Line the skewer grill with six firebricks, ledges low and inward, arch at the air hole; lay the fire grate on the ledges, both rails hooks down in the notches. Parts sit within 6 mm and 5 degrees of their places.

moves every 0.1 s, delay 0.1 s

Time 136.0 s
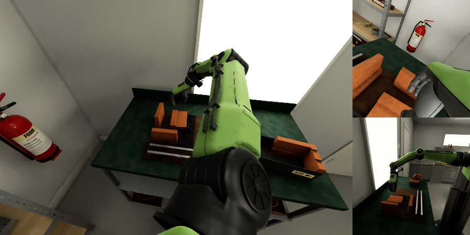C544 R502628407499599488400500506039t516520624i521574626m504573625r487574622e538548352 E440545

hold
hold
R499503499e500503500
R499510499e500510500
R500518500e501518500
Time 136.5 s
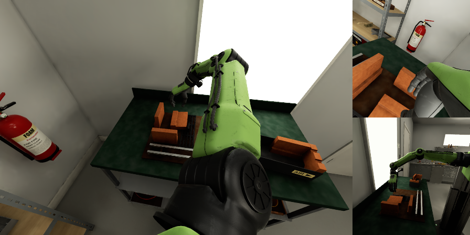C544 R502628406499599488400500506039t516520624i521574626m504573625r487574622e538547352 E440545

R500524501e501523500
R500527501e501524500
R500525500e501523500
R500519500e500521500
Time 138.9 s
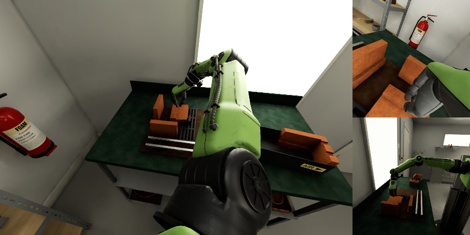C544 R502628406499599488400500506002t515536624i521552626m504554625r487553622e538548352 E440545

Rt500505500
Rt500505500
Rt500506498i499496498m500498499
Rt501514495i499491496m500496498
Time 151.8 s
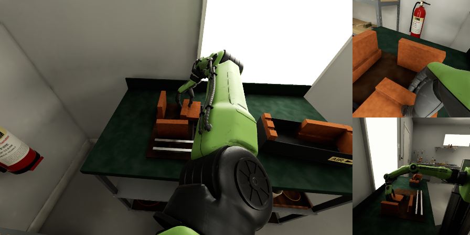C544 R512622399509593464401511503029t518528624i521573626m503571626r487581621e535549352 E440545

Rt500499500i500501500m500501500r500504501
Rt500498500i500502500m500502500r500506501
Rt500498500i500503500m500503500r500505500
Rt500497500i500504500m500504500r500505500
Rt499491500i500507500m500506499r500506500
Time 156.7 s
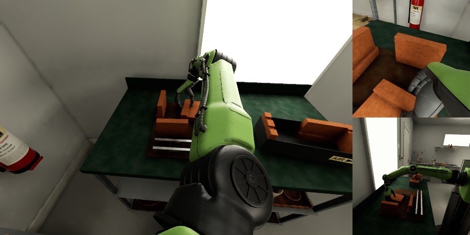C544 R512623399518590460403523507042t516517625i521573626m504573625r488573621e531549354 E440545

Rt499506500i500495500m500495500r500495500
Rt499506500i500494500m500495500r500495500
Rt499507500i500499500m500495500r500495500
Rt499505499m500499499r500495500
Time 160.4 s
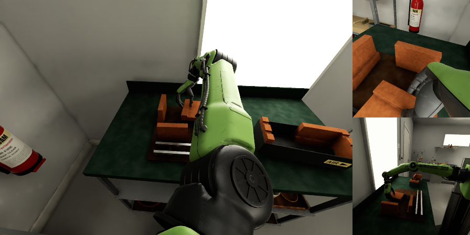C544 R512623399518590460403523507030t515521625i521567626m504566625r488564622e531549353 E440545

R499477498e499480500
R499472498e499478500
R500470499e499477500
R500474499500500499500e499478500
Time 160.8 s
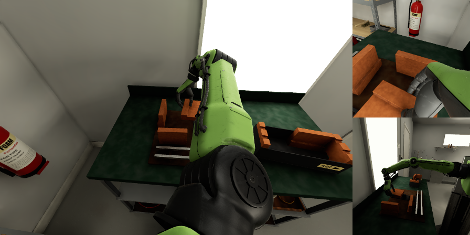C544 R512622399518590459403522507030t515521625i521567626m504566625r488564622e531550353 E440545

R500475499e499478500
R500476498e500478500
R500475499e500478500
R500476499e500478500
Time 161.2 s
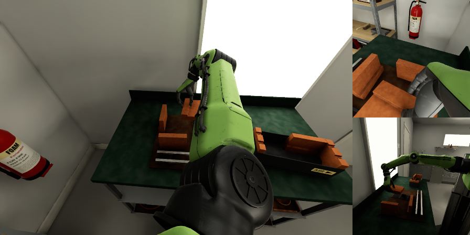C544 R512621399518589459403523507030t515521625i521567626m504566625r488564622e531550353 E440545

R499476498e500478500
R499476498e500478500
R500476499e500478500
R500476499e500478500
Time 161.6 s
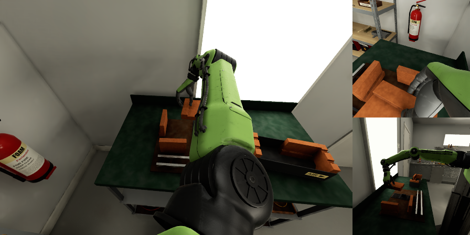C544 R512621399518589459403523507030t515521625i521567626m504566625r488564622e531550353 E440545

R500476499e500478500
R500477498e500478500
R500480498e501478500
R500485499e501482500
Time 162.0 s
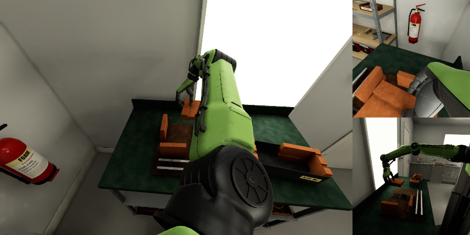C544 R512622399518589459403523507030t515521625i521567626m504566625r488564622e531550353 E440545

R499491499e500491500
hold
hold
R500498500
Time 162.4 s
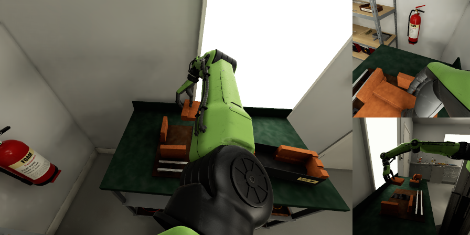C544 R512623399518590459403523507030t515521625i521567626m504566625r488564622e531549353 E440545

B495500501
B486500503
B475500506
B466500509
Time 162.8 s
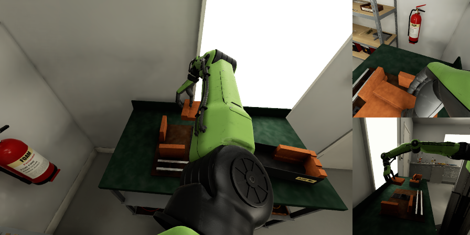C545 R513623398519589459403523507030t515521625i521567626m504566625r488564622e531549353 E440545

B457499512
B449499514
B443499513
B438499513
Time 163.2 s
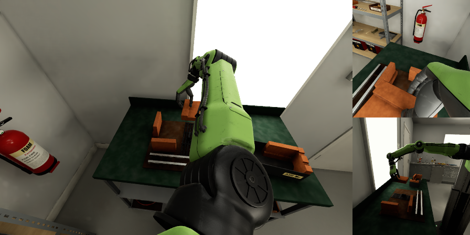C544 R512623399518590459403523507030t515521625i521567626m504566625r488564622e529549355 E440545

B434499514
R501498499 B433499514
B433499514
B434499514
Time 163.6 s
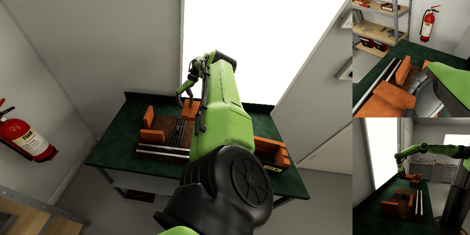C544 R512623399518590460403523507030t515521625i521567626m504566625r488564622e528549355 E440545

B436499514
B440499513
B446499511
B453499509
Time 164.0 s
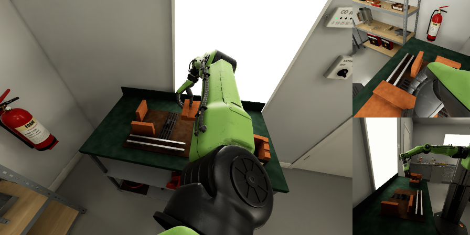C544 R512623399518590460403523507030t515521625i521567626m504566625r488564622e528549355 E440545

B461499507
B469500505
B479500503
B490500502
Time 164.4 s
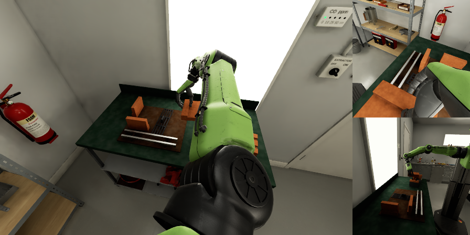C544 R512623399518590460403523507030t515521625i521567626m504566625r488564622e529549354 E440545

hold
hold
hold
hold
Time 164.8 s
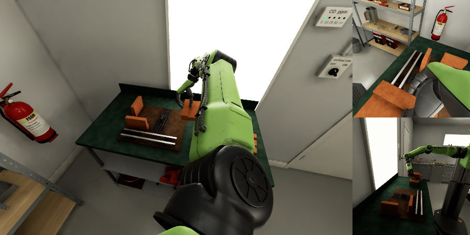C544 R512623399518590460403523507030t515521625i521567626m504566625r488564622e531549353 E440545

hold
hold
hold
hold
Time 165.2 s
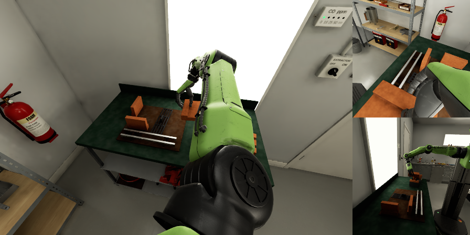C544 R512623399518590460403523507030t515521625i521567626m504566625r488564622e530549354 E440545

hold
R500498500
R497499505503502501500
R492500512507504502500
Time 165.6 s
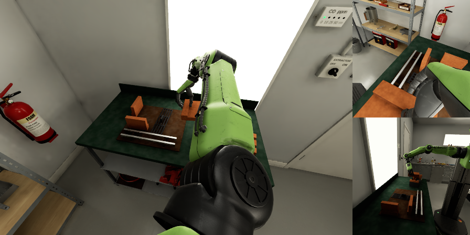C544 R512623399518590460403523508030t515521625i521567626m504566625r488564622e531549353 E440545

R487501518512504504500
R485502522515502505500
R486502523517499504500
R488502523518497504500
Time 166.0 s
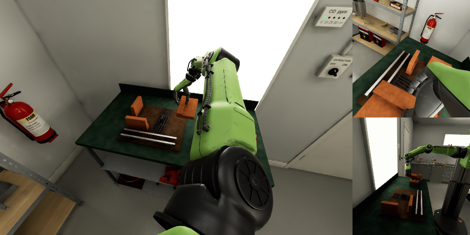C544 R506624408511597477402514515030t515521625i521567626m504566625r488564622e532547353 E440545

R490500524519497503500
R492499525519498502500
R493498526519500502500
R495497525519501502500
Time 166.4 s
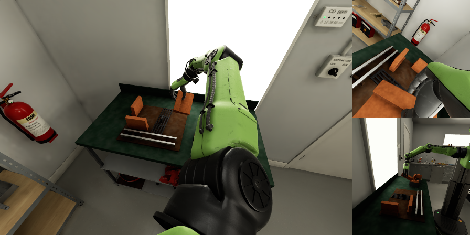C544 R502625420507600505401506514030t515521625i521567626m504566625r488564622e534546352 E440545

R496497521518498501500
R497498515517494500500
R496499507515490499500
R494500501513487499500
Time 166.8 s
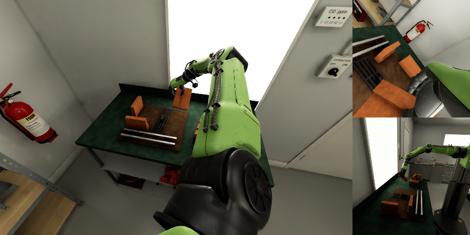C544 R501625429504595531401501510030t515521625i521567626m504566625r488564622e537546352 E440545

R493501495511485499500
R491501491509483500500
R489499489509483501500
R488497488508483502500
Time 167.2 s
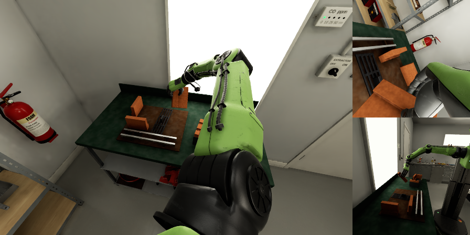C544 R497625428495589546401501487030t515521625i521567626m504566625r488564622e541547351 E440545

R486495488509484504500
R485494489510485505500
R483492490511486507500
R481490493512488508500
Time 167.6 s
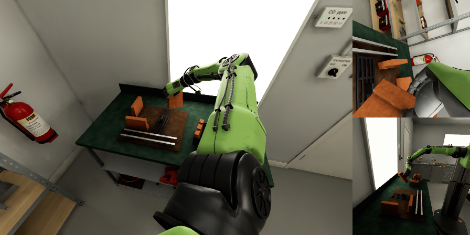C544 R490624423478581555407499464030t516521625i521567626m504566625r488564622e545550349 E440545

R480488498514493509500
R480487504515498510500
R483489509515504509500
R488491514514508508500
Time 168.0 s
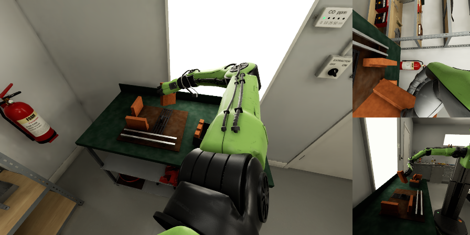C544 R481618424463563568410495456030t516521625i521567626m504566625r488563622e551556347 E440545

R493495516512512507500
R496498517511515505500
R500500517510516503500
R504501517508517501500
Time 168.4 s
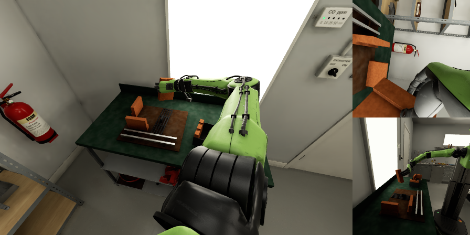C544 R479616432473547584404493473030t516521625i521567626m504566625r488563622e554566345 E440545

R508503516506518500500
R511504514504519500500
R514505512503519499500
R516506510502519498500
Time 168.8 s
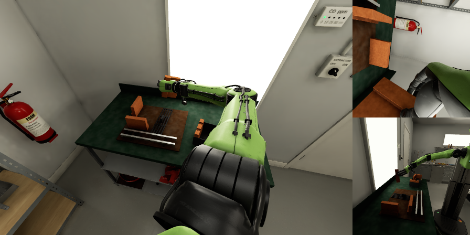C544 R484617439497541591400494500030t516521625i521567626m504565625r488563622e554574343 E440545

R518507508501518497500
R518507506500519497500
R519507504499519497500
R520506502499519496500
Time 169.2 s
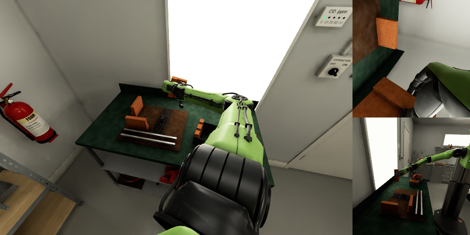C544 R493621443525540588404497528030t516521625i521567626m504565625r488563622e552581341 E440545

R520505499498518496500
R518505495497518496500
R513503491496518495500
R504501486495516494500
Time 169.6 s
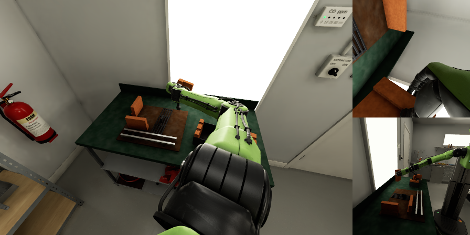C544 R502624442550541576415504553030t517521625i521567626m504565625r488563622e549587340 E440545

R488496485496507494500
R476492487498498495500
R476491491499495497500
R483493494500496498500
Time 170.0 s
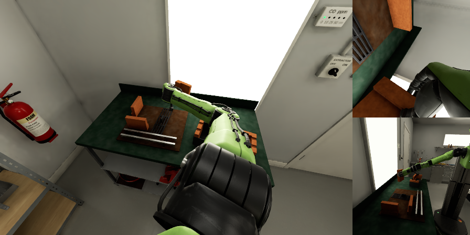C544 R497623436558540571420512559030t517521625i521567626m504565625r488563621e543594340 E440545

R491496496
R497498498500499499500
hold
hold
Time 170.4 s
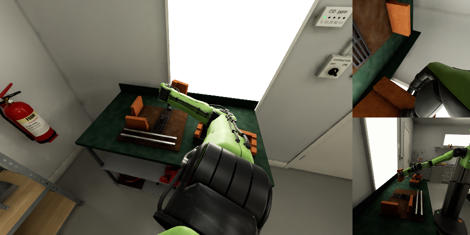C544 R493622435557540572419513557030t517521625i521567626m504565625r488563621e541596340 E440545

R501488499502499498500
R501476499504498495500
R501469499505497493500t501524493
R500468498505497493500t500525493
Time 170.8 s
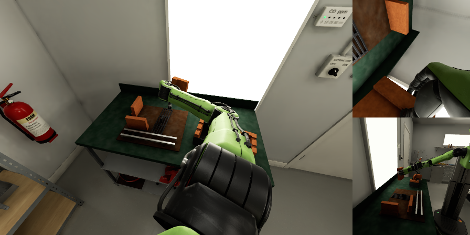C544 R494615435557534575418515555030t517521625i521567626m504565625r488562621e543593340 E440545

R500473497504498494500t498525493i500489497
R499481498503499495500t495524493r500499500
R500490498t493524493
R500495499t491524493
